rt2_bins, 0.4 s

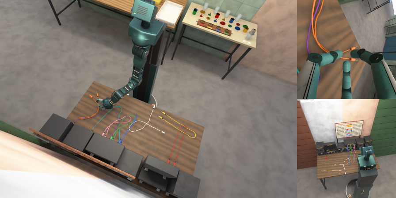R 431 -207 117, 5 -81 -59, -84 -35 41, 22, tips 0 -19 152, 17 10 152, -17 10 153. Base. Camera 870 305 1374, -47 -10 -88, -39 91 11

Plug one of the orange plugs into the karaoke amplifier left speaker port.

0 106 83 100 136 128 72 217 128 128 128 128 128 128 128 128 128 128 128 128
